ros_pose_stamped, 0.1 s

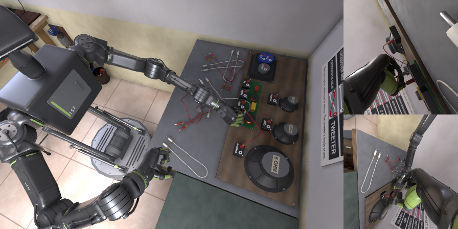R 576 -108 224, 68 35 -64, -54 83 -12, 10, tips 17 29 106, 18 65 107, 6 44 74, -10 40 66, -21 39 60. L 790 235 67, 82 47 -32, -49 87 4, 0, tips 17 -36 107, 19 -56 108, 7 -45 64, -10 -42 57, -22 -41 52. Base. Camera 668 -201 807, -24 40 -88, 93 36 -9
right_pose: {position: {x: 0.5760, y: -0.1077, z: 0.2237}, orientation: {x: -0.282, y: 0.861, z: 0.068, w: 0.419}}
right_gripper: {position: 0.0104}
right_thumb: {thumb_x: 0.0170, thumb_y: 0.0291, thumb_z: 0.1061}
right_index: {index_x: 0.0176, index_y: 0.0654, index_z: 0.1075}
right_middle: {middle_x: 0.0065, middle_y: 0.0436, middle_z: 0.0738}
right_ring: {ring_x: -0.0099, ring_y: 0.0397, ring_z: 0.0657}
right_little: {little_x: -0.0215, little_y: 0.0387, little_z: 0.0595}
left_pose: {position: {x: 0.7901, y: 0.2348, z: 0.0666}, orientation: {x: -0.193, y: 0.789, z: 0.163, w: 0.561}}
left_gripper: {position: 0.0000}
left_thumb: {thumb_x: 0.0169, thumb_y: -0.0357, thumb_z: 0.1068}
left_index: {index_x: 0.0186, index_y: -0.0561, index_z: 0.1078}
left_middle: {middle_x: 0.0068, middle_y: -0.0450, middle_z: 0.0637}
left_ring: {ring_x: -0.0103, ring_y: -0.0424, ring_z: 0.0571}
left_little: {little_x: -0.0216, little_y: -0.0415, little_z: 0.0518}
base: {forward: 0.0000, left: 0.0000, turn_left: 0.000}

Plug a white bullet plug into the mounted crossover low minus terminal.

right_pose: {position: {x: 0.5765, y: -0.1073, z: 0.2234}, orientation: {x: -0.283, y: 0.861, z: 0.068, w: 0.418}}
right_gripper: {position: 0.0105}
right_thumb: {thumb_x: 0.0169, thumb_y: 0.0291, thumb_z: 0.1062}
right_index: {index_x: 0.0178, index_y: 0.0660, index_z: 0.1075}
right_middle: {middle_x: 0.0057, middle_y: 0.0438, middle_z: 0.0739}
right_little: {little_x: -0.0213, little_y: 0.0388, little_z: 0.0596}
left_pose: {position: {x: 0.7900, y: 0.2357, z: 0.0639}, orientation: {x: -0.193, y: 0.789, z: 0.164, w: 0.559}}
left_thumb: {thumb_x: 0.0184, thumb_y: -0.0422, thumb_z: 0.1038}
left_index: {index_x: 0.0201, index_y: -0.0485, index_z: 0.1029}
left_middle: {middle_x: 0.0068, middle_y: -0.0450, middle_z: 0.0627}
left_ring: {ring_x: -0.0103, ring_y: -0.0434, ring_z: 0.0562}
left_little: {little_x: -0.0216, little_y: -0.0415, little_z: 0.0508}
base: {forward: 0.0001, left: 0.0001, turn_left: 0.000}
